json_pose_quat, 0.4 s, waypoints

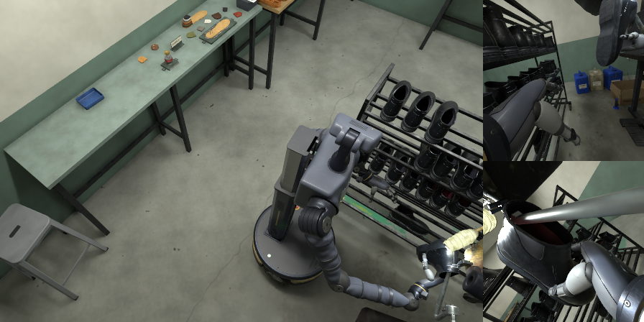R 592 -3 868, -35 92 15, 94 34 6, 65, tips 16 3 126, 20 82 125, 3 84 125, -12 85 122, -28 81 110. L 329 229 741, 51 -40 -76, -86 -26 -44, 96, tips 15 12 123, 21 -106 124, 4 -106 125, -13 -107 122, -28 -104 102. Base. Camera 66 -760 2283, -28 45 -85, 86 51 -1
{"right": {"position": [0.592, -0.003, 0.868], "rotation": [0.610, -0.353, -0.548, -0.450], "gripper": 0.065, "thumb": [0.016, 0.003, 0.126], "index": [0.020, 0.082, 0.125], "middle": [0.003, 0.084, 0.125], "ring": [-0.012, 0.085, 0.122], "little": [-0.028, 0.081, 0.110]}, "left": {"position": [0.329, 0.229, 0.741], "rotation": [0.012, -0.715, 0.608, -0.346], "gripper": 0.096, "thumb": [0.015, 0.012, 0.123], "index": [0.021, -0.106, 0.124], "middle": [0.004, -0.106, 0.125], "ring": [-0.013, -0.107, 0.122], "little": [-0.028, -0.104, 0.102]}, "base": [0.000, 0.000, 0.000]}

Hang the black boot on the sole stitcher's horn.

{"right": {"position": [0.604, -0.035, 0.863], "rotation": [0.624, -0.344, -0.531, -0.458], "gripper": 0.050, "thumb": [0.020, 0.066, 0.109], "index": [0.020, 0.049, 0.116], "middle": [0.004, 0.066, 0.121], "ring": [-0.011, 0.076, 0.121], "little": [-0.028, 0.078, 0.110]}, "left": {"position": [0.328, 0.229, 0.741]}}
